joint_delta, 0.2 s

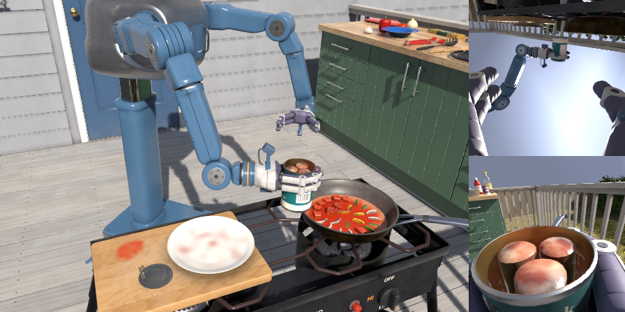R joints 104 38 76 118 -70 -73, 716 -413 927, 94 33 0, 33 -94 0, 21, tips 0 -32 143, 12 7 143, -12 7 143. L joints 93 2 75 95 -89 107, 564 4 861, 11 -99 2, 99 11 0, 112, tips 0 65 145, 12 -64 147, -12 -64 146. Torso joints 713. Camera 847 -1213 1394, -35 82 -46, 92 39 0

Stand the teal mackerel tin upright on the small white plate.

R522571526450501482485t500528491i500479490m500479491 L500500501500500499501t500501500i500500500m500500500
